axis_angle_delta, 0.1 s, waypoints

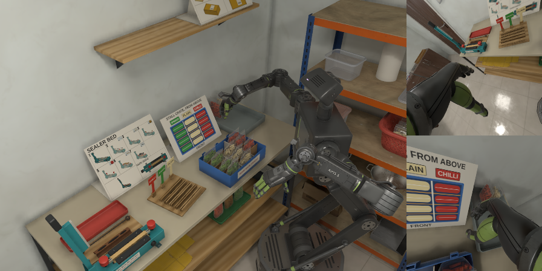R 441 -437 173, 22 13 -97, 29 -96 -6, 34, tips 15 23 124, 23 71 125, 6 71 126, -10 40 66, -21 39 59. L 307 359 345, 0 0 -100, -100 0 0, 96, tips 15 12 123, 21 -106 124, 4 -106 125, -13 -107 122, -28 -104 102. Base. Camera 554 1342 1361, 1 -80 -60, -100 2 -4

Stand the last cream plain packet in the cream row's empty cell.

right position: -0.2 -5.2 0.0; rotation: -0.12 0.03 -0.99 8.1; thumb: 0.0 -0.1 0.1; index: 0.0 0.0 0.0; middle: 0.1 0.1 -0.1; ring: 0.0 0.0 -0.1; little: -0.1 0.1 -0.1
left position: 0.1 0.1 0.0
base: 0.0 0.0 0.0
